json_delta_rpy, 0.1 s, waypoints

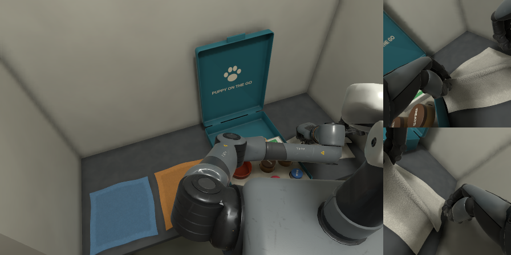R 612 -336 81, 6 -9 -99, 93 37 2, 0, tips 17 50 119, 24 56 125, 6 51 122, -14 43 56. L 545 -166 82, 4 -9 -99, -93 -37 -1, 0, tips 18 -43 121, 25 -62 124, 6 -58 123, -14 -42 56. Base. Camera -96 179 930, 64 13 -76, 9 -99 -9

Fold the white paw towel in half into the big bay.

{"right": {"position": {"x": 2.0, "y": 0.2, "z": 10.0}, "rotation": {"roll": 0.0, "pitch": 0.3, "yaw": -0.5}, "thumb": {"thumb_x": 2.6, "thumb_y": 12.1, "thumb_z": -6.1}, "index": {"index_x": -0.7, "index_y": -11.9, "index_z": -5.9}, "middle": {"middle_x": 0.0, "middle_y": -6.2, "middle_z": -3.1}, "ring": {"ring_x": 0.1, "ring_y": -0.1, "ring_z": 0.1}}, "left": {"position": {"x": 0.0, "y": 0.0, "z": 10.0}, "rotation": {"roll": 0.3, "pitch": -0.5, "yaw": -0.3}, "thumb": {"thumb_x": 1.5, "thumb_y": -15.4, "thumb_z": -7.2}, "index": {"index_x": -0.9, "index_y": 12.4, "index_z": -4.2}, "middle": {"middle_x": 0.0, "middle_y": 9.2, "middle_z": -4.4}, "ring": {"ring_x": 0.1, "ring_y": 0.0, "ring_z": -0.1}}, "base": {"forward": -0.1, "left": 0.0, "turn_left": 0.0}}
